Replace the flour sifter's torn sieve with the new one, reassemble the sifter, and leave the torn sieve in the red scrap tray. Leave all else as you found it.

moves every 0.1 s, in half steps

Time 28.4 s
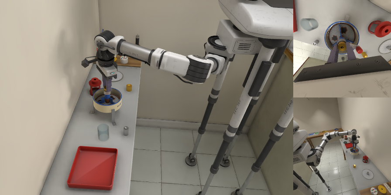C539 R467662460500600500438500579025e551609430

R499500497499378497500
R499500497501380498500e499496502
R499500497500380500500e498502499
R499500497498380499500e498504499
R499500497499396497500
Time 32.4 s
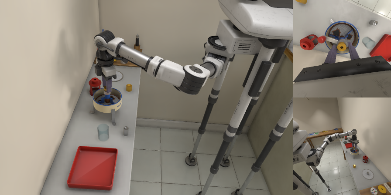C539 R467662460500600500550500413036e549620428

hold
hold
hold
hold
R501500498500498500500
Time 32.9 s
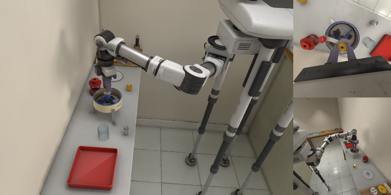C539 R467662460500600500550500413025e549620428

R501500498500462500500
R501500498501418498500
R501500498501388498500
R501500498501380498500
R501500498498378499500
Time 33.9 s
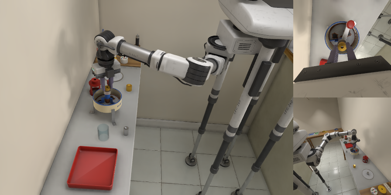C539 R467662460500600500578500562025e551611430

R498500499499380497500e498494504
R498500499501380498500
R498500499500380500500e500502500
R498500499500378500500e501504498
R499500497500378500500
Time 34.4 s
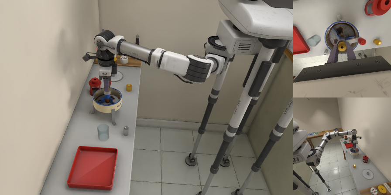C539 R467662460500600500486500599025e551610430

R499500497500378500500e500500500
R499500497501380498500e498504499
R499500497501380498500
R499500497499380497500e498504499
R499500497498378499500
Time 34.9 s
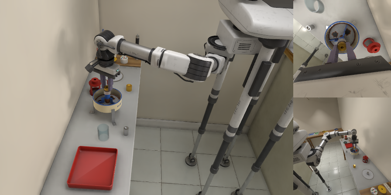C539 R467662460500600500407500537025e551609430

R499500497498378499500e498504499
R499500497499382497500e498506499
R499500497499418497500
R499500497498462499500
R501500498500490500500
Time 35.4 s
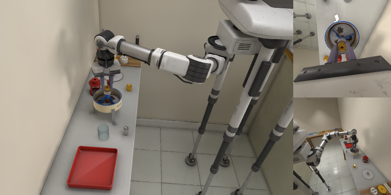C539 R467662460500600500408500461025e551610430

hold
hold
R499500497498502499511
hold
hold
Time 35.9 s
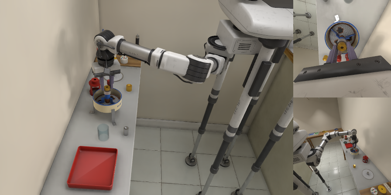C539 R467662460500600500409500460035e551610430

hold
R502498501500518500500
R502498501500560500500
R500500500502600501500
R498502499502618501500
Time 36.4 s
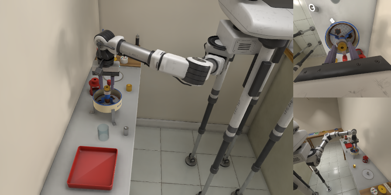C539 R467662460500600500400500505036e551612430

R500500500500620500500
R500500500499620502500
R500500500499620502500
R500500500500620500500
R500500500500622500500
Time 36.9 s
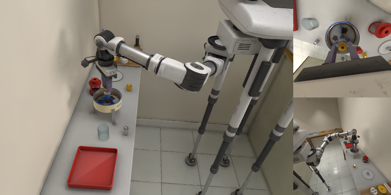C539 R467662460500600500454500589036e549618428

R499500502502622501500
R500502500501620503500
R500500500499620502500e500500500
R500500500499620502500
R500500500500620500500
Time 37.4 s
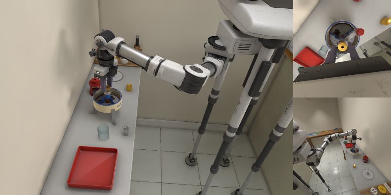C539 R467662460500600500554500584036e549620428

R500500500500620500500
R500500500500622500500e502494501
R500500500500622500500e504486502
R500498500500620500500
R500502500502620501500
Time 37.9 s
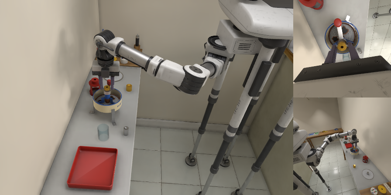C539 R467662460500600500600500495036e548621428

R500502500502620501500e503498499
R500500500499620502500e504486502
R500496500499620502500
R500500500500604500500
R500502500500560500500
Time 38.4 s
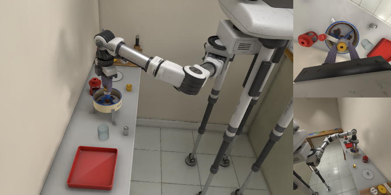C539 R467662460500600500553500415036e548621428

R500502500500522500500
hold
R500498500500500500480
hold
hold
hold
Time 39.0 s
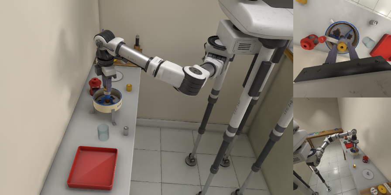C539 R467662460500600500550500413027e548622428

hold
hold
R501500498500482500500
R501500498500444500500
R501500498500408500500
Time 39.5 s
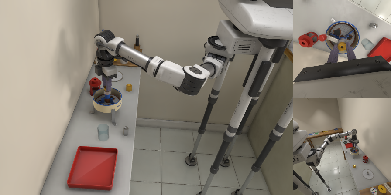C539 R467662460500600500562500422025e549621428

R501500498501390498500
R501500498501386498500
R500500500499386497500
R500498500499386497500
R500498500499386497500
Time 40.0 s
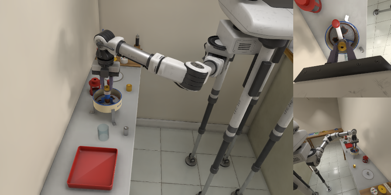C539 R467662460500600500600500507025e550616429

R501498498500388500500
R501498498500388500500
R500498500501388498500
R498498499501388498500
R498496499499388497500e500490504
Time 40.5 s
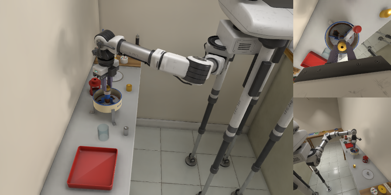C539 R467662460500600500551500586025e551610430

R498496499499386497500
R498496499500386500500e501492503
R498496499500388500500e501504498
R499496497500388500500
R499496497500388500500e503490503
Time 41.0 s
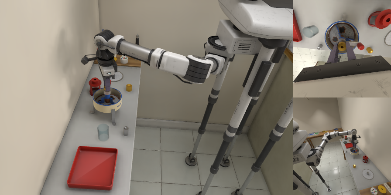C539 R467662460500600500457500590025e551610430

R499496497498388499500e500502500
R499494497498388499500
R499494497500386500500e501492503
R499494497498386499500e498502499
R501496498499404497500
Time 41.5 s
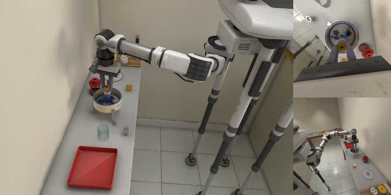C539 R467661460500600500401500515025e551609430

R498500499500444500500
R501500498500480500500
hold
hold
R501490498
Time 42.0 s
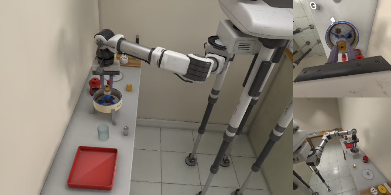C539 R467661460500600500401500490025e551609430

R502482496e499498502
R504474484500508500500e507496499
R511478470500516500500e515502491
R520490448500526500500
R526508433500534500500
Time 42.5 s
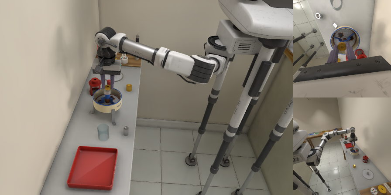C539 R470657452500600500400500503025e554609429

R530522424500540500500
R531530428500540500500
R529534432500540500500
R526538435500540500500
R525540437499542502500
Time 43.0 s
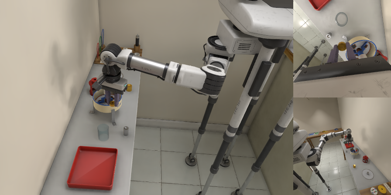C539 R477665435500600500407500537025e564616422

R524542438499542502500
R523546440500542500500
R522550444500540500500
R520556448500540500500
R521562450499540502500
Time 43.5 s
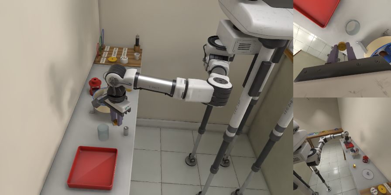C539 R482677421500600500426500568025e571624417

R519568456499540502500
R514570462497536501500
R508560477498528499500
R504546491500518500500
R502524496500510500500
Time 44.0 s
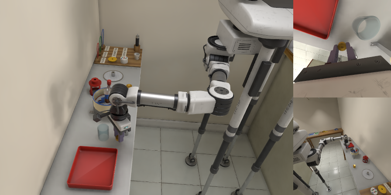C539 R485692414500600500445500584025e575633415

hold
R500500500
hold
hold
R500516500
R500532500
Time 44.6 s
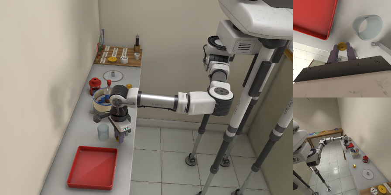C539 R485693414500600500446500584025e575634415

R500536500
R500524500500500500515
R500512500
hold
hold
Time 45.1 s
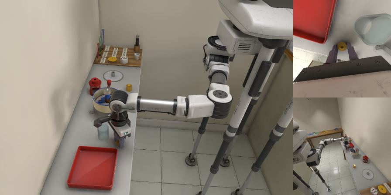C539 R485699414500600500446500584038e575636415

hold
hold
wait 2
R500480500500498500500
R497456501499496502506
R494426508493490506500
